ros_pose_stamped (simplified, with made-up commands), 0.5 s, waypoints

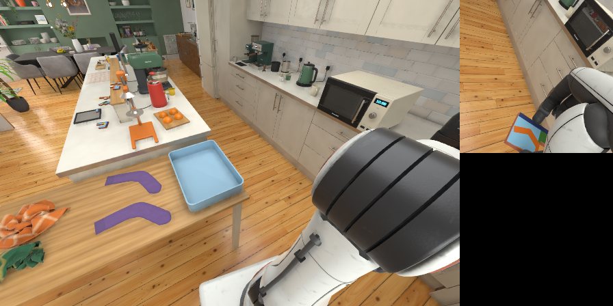R 275 -442 156, 1 0 -100, 84 -55 0, 30, tips 21 31 177, 21 101 178, 9 64 89, -14 61 79, -31 59 72. Base. Head -17 41. Camera 20 131 742, 72 -22 -66, -30 -95 0
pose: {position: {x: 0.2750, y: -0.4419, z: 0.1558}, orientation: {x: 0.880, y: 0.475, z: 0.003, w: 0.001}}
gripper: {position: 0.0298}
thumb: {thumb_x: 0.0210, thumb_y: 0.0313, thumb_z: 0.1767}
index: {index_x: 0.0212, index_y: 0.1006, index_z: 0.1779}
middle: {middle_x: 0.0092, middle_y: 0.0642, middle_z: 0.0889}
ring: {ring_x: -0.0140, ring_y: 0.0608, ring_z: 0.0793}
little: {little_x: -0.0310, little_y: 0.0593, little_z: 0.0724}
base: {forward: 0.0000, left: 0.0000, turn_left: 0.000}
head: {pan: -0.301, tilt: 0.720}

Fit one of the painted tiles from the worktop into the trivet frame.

pose: {position: {x: 0.2747, y: -0.4422, z: 0.1559}, orientation: {x: 0.880, y: 0.475, z: 0.002, w: 0.000}}
gripper: {position: 0.0148}
thumb: {thumb_x: 0.0226, thumb_y: 0.0562, thumb_z: 0.1713}
index: {index_x: 0.0244, index_y: 0.0760, index_z: 0.1719}
middle: {middle_x: 0.0092, middle_y: 0.0643, middle_z: 0.0889}
ring: {ring_x: -0.0144, ring_y: 0.0606, ring_z: 0.0794}
little: {little_x: -0.0304, little_y: 0.0593, little_z: 0.0725}
base: {forward: 0.0029, left: 0.0393, turn_left: -0.053}
head: {pan: -0.303, tilt: 0.719}
